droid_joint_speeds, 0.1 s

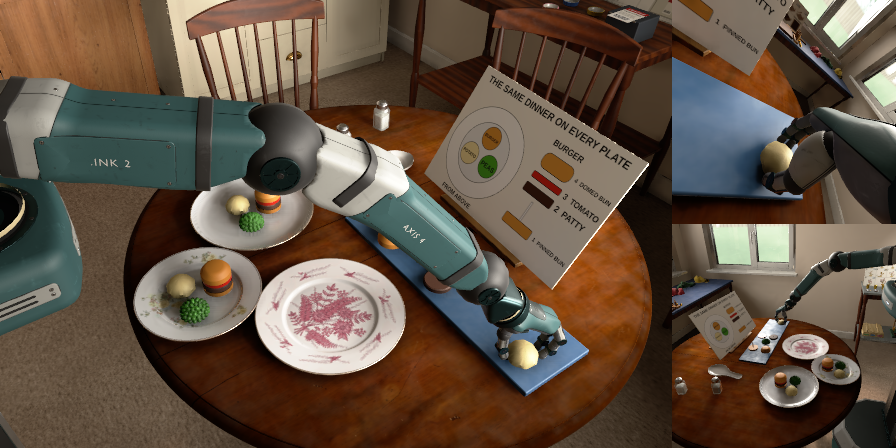R joints 27 90 47 6 0, 709 -313 28, 0 0 -100, 89 -45 0, 47, tips 15 16 124, 24 78 125, 6 78 125. Torso joints 778. Base. Camera 115 -616 817, 43 62 -65, 82 -57 0

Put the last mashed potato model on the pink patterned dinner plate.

[0.00, 0.00, 0.00, 0.00, 0.00, 0.66, 0.000, 0.000, 0.000, 0.000, 0.000, 0.000, 0.000, 0.000, 0.000, 0.000, 0.000, 0.000, 0.00]
